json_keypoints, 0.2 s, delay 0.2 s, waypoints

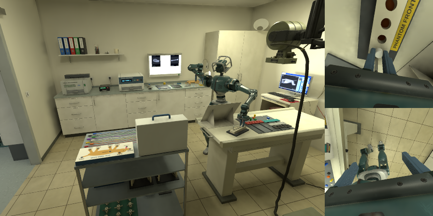R 319 -149 429, 0 0 -100, 0 -100 0, 110. L 435 578 60, -1 0 -100, -6 -100 0, 18. Base. Camera 2153 1372 876, -58 -74 -34, -79 62 -1
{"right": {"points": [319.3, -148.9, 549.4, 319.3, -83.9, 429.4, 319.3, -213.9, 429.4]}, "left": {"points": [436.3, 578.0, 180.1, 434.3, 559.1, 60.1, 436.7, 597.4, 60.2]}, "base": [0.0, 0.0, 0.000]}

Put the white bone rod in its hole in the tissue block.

{"right": {"points": [319.3, -148.9, 549.9, 319.3, -83.9, 429.9, 319.3, -213.9, 429.9]}, "left": {"points": [436.3, 578.1, 174.8, 434.6, 563.0, 54.8, 436.3, 593.5, 54.9]}, "base": [0.1, 0.2, -0.001]}
